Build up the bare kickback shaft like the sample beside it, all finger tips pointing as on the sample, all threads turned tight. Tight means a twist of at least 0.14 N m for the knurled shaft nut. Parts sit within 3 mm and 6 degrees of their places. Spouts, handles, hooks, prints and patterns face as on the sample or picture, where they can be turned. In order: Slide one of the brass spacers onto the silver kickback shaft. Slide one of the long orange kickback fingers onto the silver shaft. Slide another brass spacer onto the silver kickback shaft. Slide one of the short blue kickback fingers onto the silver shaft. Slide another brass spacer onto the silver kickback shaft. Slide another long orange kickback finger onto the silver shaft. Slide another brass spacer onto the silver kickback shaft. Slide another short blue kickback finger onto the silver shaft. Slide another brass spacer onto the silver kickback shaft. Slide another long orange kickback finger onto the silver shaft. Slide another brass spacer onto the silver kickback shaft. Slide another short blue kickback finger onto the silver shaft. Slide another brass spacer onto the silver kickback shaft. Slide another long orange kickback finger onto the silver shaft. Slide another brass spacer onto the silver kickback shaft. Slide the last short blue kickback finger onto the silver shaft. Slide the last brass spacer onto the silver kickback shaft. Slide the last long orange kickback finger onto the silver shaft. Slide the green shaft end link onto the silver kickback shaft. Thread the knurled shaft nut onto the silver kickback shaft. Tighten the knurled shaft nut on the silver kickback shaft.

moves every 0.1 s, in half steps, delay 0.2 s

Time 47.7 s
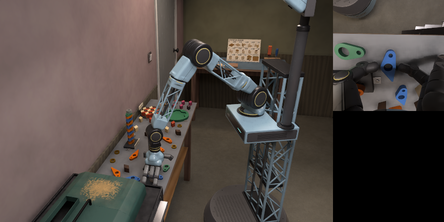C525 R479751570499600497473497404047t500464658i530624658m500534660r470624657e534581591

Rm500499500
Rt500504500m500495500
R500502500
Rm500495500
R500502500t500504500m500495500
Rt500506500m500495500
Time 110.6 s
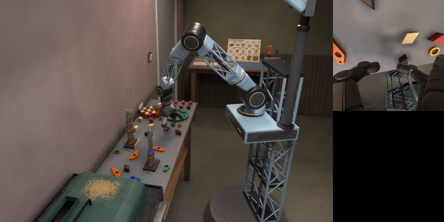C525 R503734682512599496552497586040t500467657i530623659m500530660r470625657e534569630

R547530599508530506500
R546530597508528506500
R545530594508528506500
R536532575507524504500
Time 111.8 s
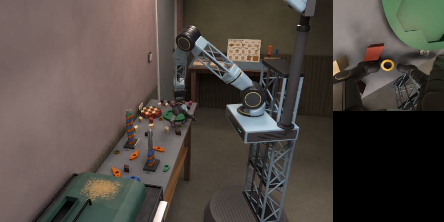C525 R520749718503600502580497559040t500467657i530623659m500530660r470625657e529578663

Rt500505500m500496500
hold
Rt500504500m500496500
Rt500503500m500496500
Rt500503500m500496500
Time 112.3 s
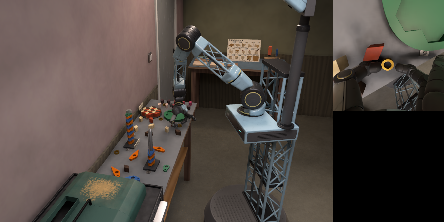C525 R520749718503600502580496559033t500471657i530622660m500527660r470625657e529578663

Rt500503500m500496500
Rt500503500m500496500
Rt500503500m500496500
Rt500501499m500497499r500499501
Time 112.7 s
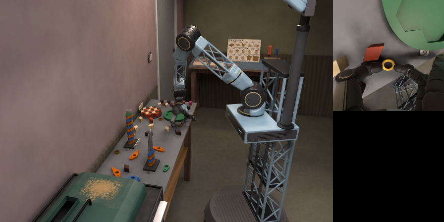C525 R520749718503600502580496559026t500474658i530622660m500523660r470625657e529578663

Rt500504497i500499500m500492496r500494505
Rt500507496i500495504m500487493r500493506
Rt500508496i500493506m500486493r500492506
Rt500510496i500494504m500485493r500492506
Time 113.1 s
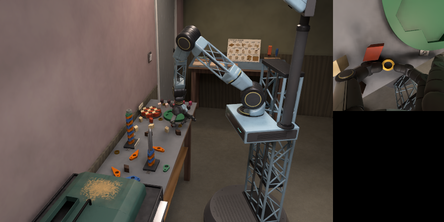C525 R520749718503600502580496559025t500474658i530617664m500522660r470620661e529578663

Ri500495503r500492506
Ri500496503r500492505
Ri500492505r500492505
Ri500494504r500492505
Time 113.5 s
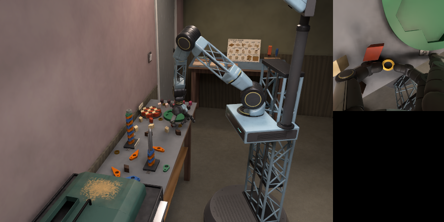C525 R520749718503600502580497559025t500474658i530610668m500522660r470612667e529578663

Ri500497502r500492505
Ri500497502r500492504
R500500500r500493504
R501492498i500498501r500494503
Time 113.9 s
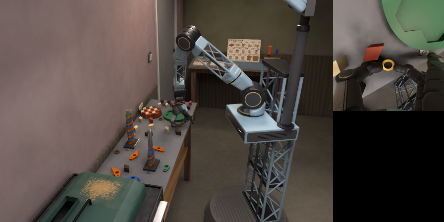C525 R520749718503600502580496559025t500474658i530608670m500522660r470602673e529578663

R500482492500502500500
R498470476500504500500
R495460458500504500500i500497501
R489452433500506500500
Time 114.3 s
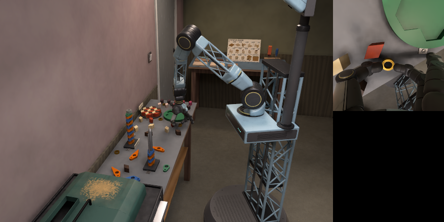C525 R520747717503600502581496558025t500474658i530606672m500522660r470595676e530576662

R482448414500508500500i500496502
R469446407500510500500i500494503
R463446406498510501500
R460448409498510499500
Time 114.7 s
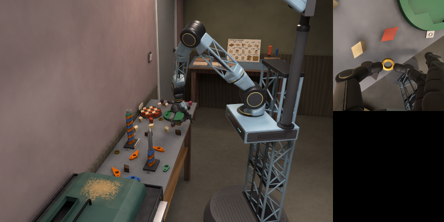C525 R517737702503600502584497554025t500474658i530602673m500522660r470595676e534569648

R460448409498510499500i500497501e531480399
R457448408500510500500e537480404
R457446408500510500500e541480413
R460446409498510501500e544480422
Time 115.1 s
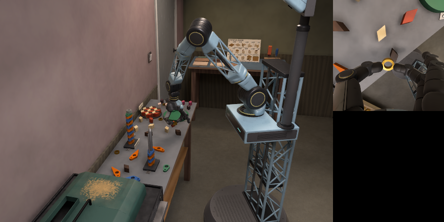C525 R509726683503600501588497548025t500474658i530596676m500522660r470595676e540563627

R459448407498508501500
R459448407498508501500
R459448407500510500500
R458450410500510500500
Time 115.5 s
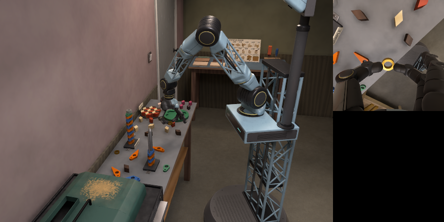C525 R499713662503600501591497541025t500474658i530595676m500522660r470595676e552558606

R457448408498510501500
R457448408498510501500
R458448410498510501500
R458450410500508500500
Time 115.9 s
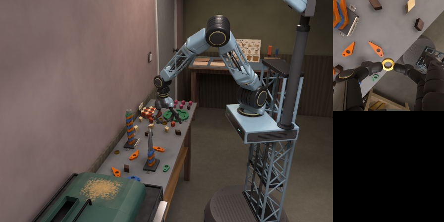C525 R491702643503600501594497534025t500474659i530595676m500522660r470595676e561557595

R459450407498508501500
R459450407498510501500
R461452407498510501500
R461456407500510500500
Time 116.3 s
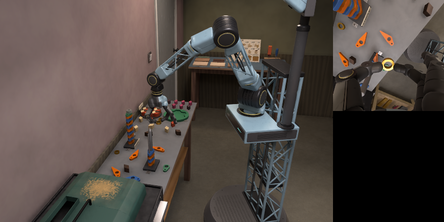C525 R483693627502600500596498528025t500474659i530595676m500522660r470595676e566557588

R464462408501508502500
R470474419501506502500
R478488433498504501500
R488498454498504501500
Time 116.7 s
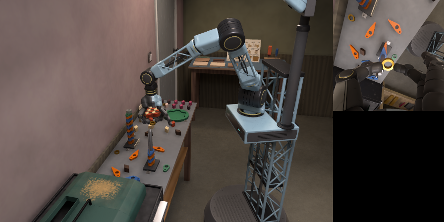C525 R475684608502600501598498522025t500474659i530595676m500522660r470595676e571559580

R492502471
R498502486
hold
hold
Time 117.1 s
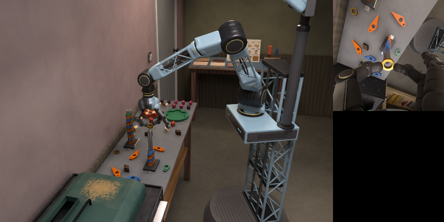C525 R473684599501600501598498519025t500474659i530595676m500522660r470595676e572561576

hold
R501508502
R499516502499500498500
R498522501
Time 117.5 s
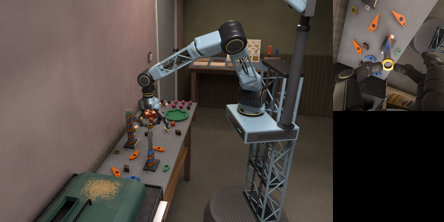C525 R473684598501600500598499519025t500474659i530595676m500522660r470595676e572561576

R498522501
R500522500
R501524502498500501500
R500526500496500499500
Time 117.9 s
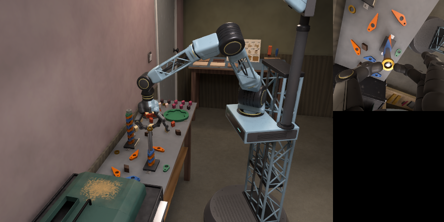C525 R473689599502600500598498519025t500474659i530595676m500522660r470595676e569563575

R501528502491500498500e479508508
R501530502482500496500e467504525
R501534502472500495500e455500543
R499534504465500495500e445500558
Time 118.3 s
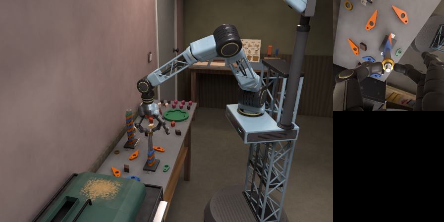C525 R473694599503600496598498519024t500474659i530595676m500522660r470595676e566564575

R499536504463500493500
R499536504461500492500
R501534502461500492500
R501532502463500493500
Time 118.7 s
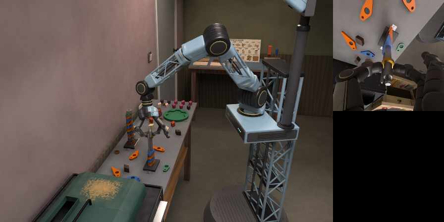C525 R473702598508596473598497520023t500474659i530595676m500521660r470595676e556565585

R501532502468500496500
R501534502474500496500
R500534500482500496500
R500544500491500498500
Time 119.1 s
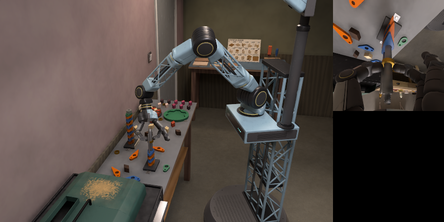C525 R473708598512586451598498521023t500474659i530595676m500521660r470595676e543569597

R499554498
R500550500
R500536500e483522492
R502518499
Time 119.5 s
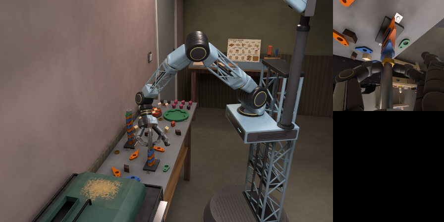C525 R473718598514583446598498521023t500474659i530595676m500521660r470595676e535576600

hold
hold
R500500500t500508496i500499500m500489495
Rt500503499i500499500m500496499
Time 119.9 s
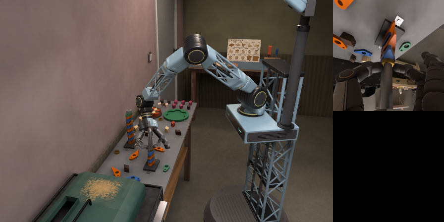C525 R473721598513583446598498521023t500474659i530595676m500521660r470595676e533579599

Rt500499500i500501500m500501500
Ri500501500
Rt500498500m500501500
Rt500498500m500502500
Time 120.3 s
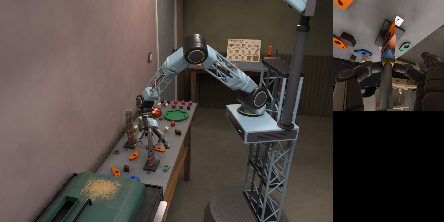C525 R473721598513583446598498521024t500474658i530595676m500522660r470595676e533579599

Rt500496500i500511494m500504500r500511494
Rt500494500i500517491m500507500r500517491
Rt500491500i500517490m500510500r500517490
Ri500516489r500516489
Ri500512490m500505500r500513490
